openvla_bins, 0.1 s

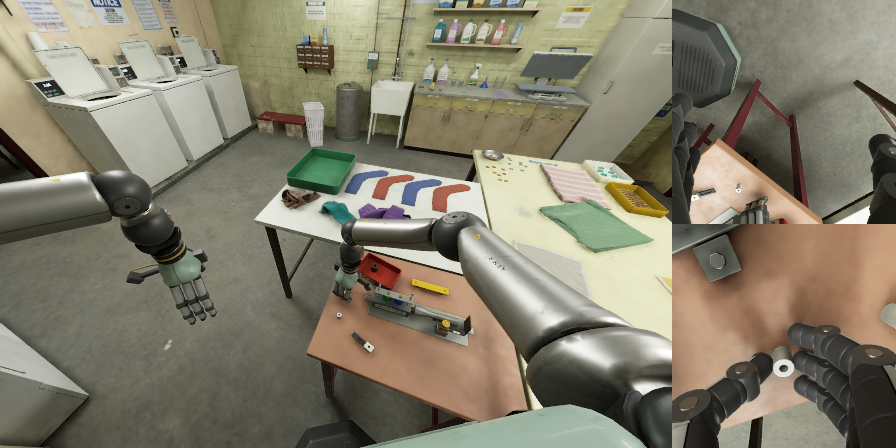R 40 260 853, -4 76 65, -58 51 -64, 13, tips 0 -17 145, 23 12 146, 0 14 147, -23 14 146. L -351 170 582, 0 72 69, -41 -63 66, 126, tips 0 76 145, 23 -74 147, 0 -74 147, -23 -74 147. Base. Camera 1656, 0 -73 -69

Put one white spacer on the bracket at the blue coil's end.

128 127 127 128 128 128 0 128 127 129 128 128 128 128 128 128 128 128 128 128 128 128 128 128 128 255 128 128 128 128 128 128 128 128 128 128 128 128 128 128 128
